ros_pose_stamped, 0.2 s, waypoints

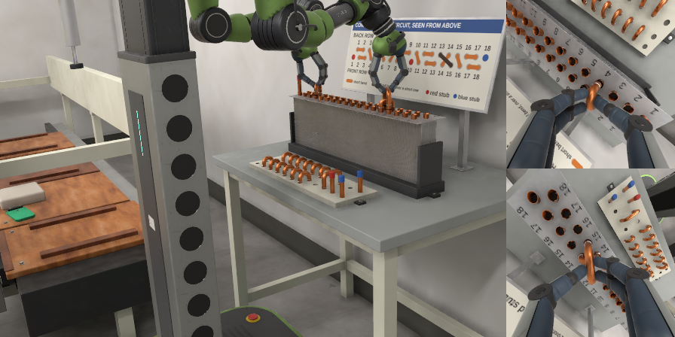R 489 -130 270, -4 3 -100, -87 49 5, 8, tips 0 -13 145, 12 12 147, -12 12 147. L 484 206 252, 20 -31 -93, -47 80 -37, 7, tips 0 12 145, 12 -12 146, -12 -12 146. Base. Camera -520 -1291 522, 43 86 -29, 88 -46 -7
right_pose: {position: {x: 0.4891, y: -0.1301, z: 0.2703}, orientation: {x: 0.505, y: -0.863, z: -0.023, w: 0.009}}
right_gripper: {position: 0.0079}
right_thumb: {thumb_x: 0.0000, thumb_y: -0.0130, thumb_z: 0.1447}
right_index: {index_x: 0.0115, index_y: 0.0121, index_z: 0.1467}
right_middle: {middle_x: -0.0115, middle_y: 0.0121, middle_z: 0.1467}
left_pose: {position: {x: 0.4843, y: 0.2061, z: 0.2517}, orientation: {x: -0.261, y: 0.946, z: -0.181, w: 0.057}}
left_gripper: {position: 0.0070}
left_thumb: {thumb_x: 0.0000, thumb_y: 0.0121, thumb_z: 0.1446}
left_index: {index_x: 0.0115, index_y: -0.0120, index_z: 0.1460}
left_middle: {middle_x: -0.0115, middle_y: -0.0119, middle_z: 0.1461}
base: {forward: 0.0000, left: 0.0000, turn_left: 0.000}

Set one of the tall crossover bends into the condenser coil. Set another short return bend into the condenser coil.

right_pose: {position: {x: 0.4892, y: -0.1303, z: 0.2666}, orientation: {x: 0.505, y: -0.863, z: -0.024, w: 0.009}}
right_gripper: {position: 0.0000}
right_thumb: {thumb_x: 0.0000, thumb_y: -0.0049, thumb_z: 0.1417}
right_index: {index_x: 0.0115, index_y: 0.0040, index_z: 0.1438}
right_middle: {middle_x: -0.0115, middle_y: 0.0040, middle_z: 0.1438}
left_pose: {position: {x: 0.4844, y: 0.2060, z: 0.2470}, orientation: {x: -0.261, y: 0.946, z: -0.181, w: 0.058}}
left_gripper: {position: 0.0000}
left_thumb: {thumb_x: 0.0000, thumb_y: 0.0049, thumb_z: 0.1419}
left_index: {index_x: 0.0115, index_y: -0.0063, index_z: 0.1439}
left_middle: {middle_x: -0.0115, middle_y: -0.0061, middle_z: 0.1440}
